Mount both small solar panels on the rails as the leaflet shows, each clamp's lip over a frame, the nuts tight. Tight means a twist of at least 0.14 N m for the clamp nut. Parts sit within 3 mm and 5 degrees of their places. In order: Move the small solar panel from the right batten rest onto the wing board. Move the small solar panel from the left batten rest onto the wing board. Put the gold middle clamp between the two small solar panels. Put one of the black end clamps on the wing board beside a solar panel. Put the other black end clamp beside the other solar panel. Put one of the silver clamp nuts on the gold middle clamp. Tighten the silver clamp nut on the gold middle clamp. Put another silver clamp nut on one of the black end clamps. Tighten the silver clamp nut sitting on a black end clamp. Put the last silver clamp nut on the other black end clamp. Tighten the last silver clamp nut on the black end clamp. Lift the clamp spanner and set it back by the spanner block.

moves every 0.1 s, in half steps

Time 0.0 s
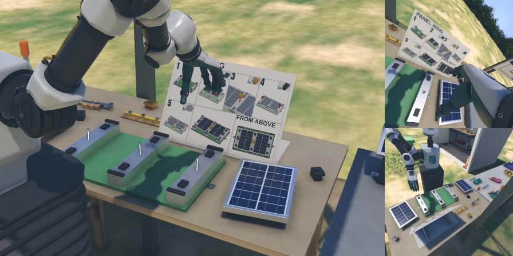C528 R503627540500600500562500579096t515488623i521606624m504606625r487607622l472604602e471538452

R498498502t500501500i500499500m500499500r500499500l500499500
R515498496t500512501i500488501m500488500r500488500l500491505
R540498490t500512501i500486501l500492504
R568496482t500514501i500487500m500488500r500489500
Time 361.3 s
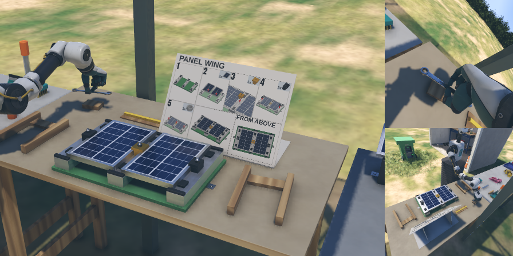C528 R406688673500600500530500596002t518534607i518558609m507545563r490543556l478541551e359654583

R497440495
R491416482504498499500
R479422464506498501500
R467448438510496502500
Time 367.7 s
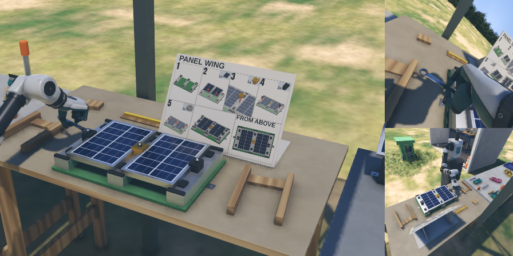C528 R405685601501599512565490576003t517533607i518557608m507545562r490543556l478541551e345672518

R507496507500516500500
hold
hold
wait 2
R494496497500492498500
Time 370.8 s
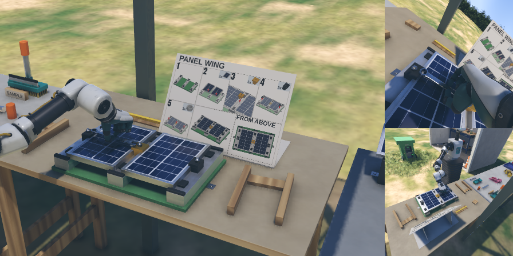C528 R441684577497599511545491589003t517533607i518557608m507545562r490543556l478541551e369650502

R502504500496496499500
R504502499
R505502497
R507502495
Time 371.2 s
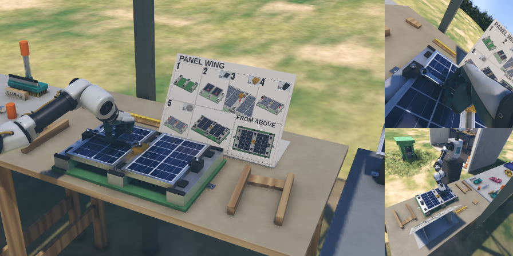C528 R442685577497599510543493590003t517533607i519557608m507545562r490543556l478541551e369650505

R494496499
R492496501
hold
R494494499
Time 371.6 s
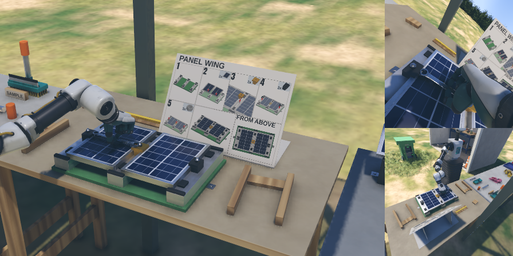C528 R442685577497600509543493590003t516533607i519557608m507545562r490543556l478541551e369650505

hold
hold
R498496498
R500496498
R500496498
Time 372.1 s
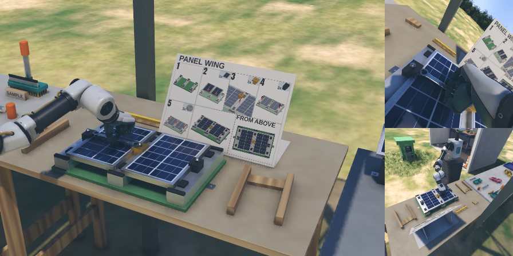C528 R443685577497599509543493590003t516533607i519557608m507545562r490543556l478541551e369650505

Rt501510495i502491494
hold
hold
hold
R498496498498500502500
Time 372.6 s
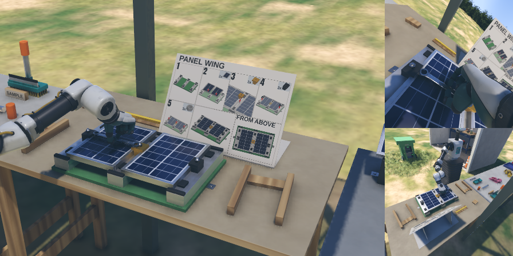C528 R443685577497599509543493590003t517533607i519557608m507545562r490543556l478541551e370650505

R503496496497500504500
R507496497497500504500
R507494497
R507496497
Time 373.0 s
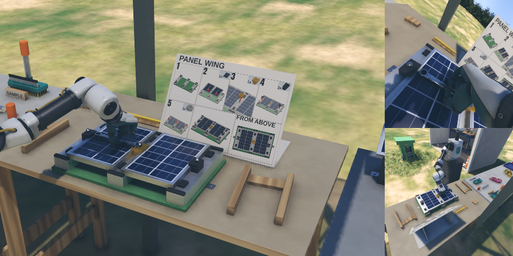C528 R444685576494600508543495590003t517533607i519557608m507545562r490543556l478541551e370648508

R507496495
R505496497
hold
hold
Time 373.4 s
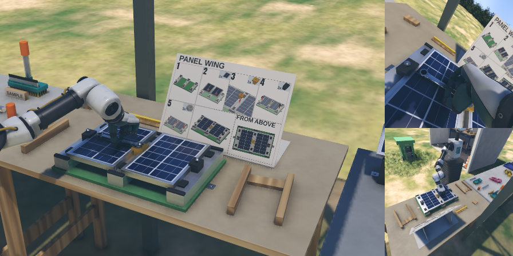C528 R445685576495600508543495590003t517533607i519557608m507545562r490543556l478541551e370647510

hold
R501494504500512500500
R504492511500524500500
R508494515500532500500
R510494516500534500500
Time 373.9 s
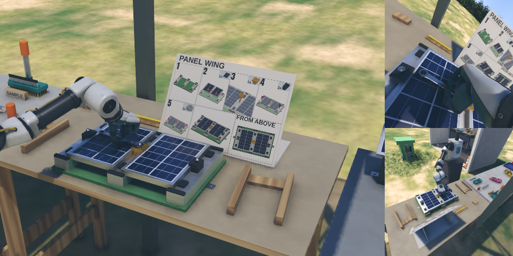C528 R446685577495600508552496585003t517533607i519557608m507545562r490543556l478541551e369649511

R512494516500534500500
R512494516500530498500
R508494511500520498500
hold
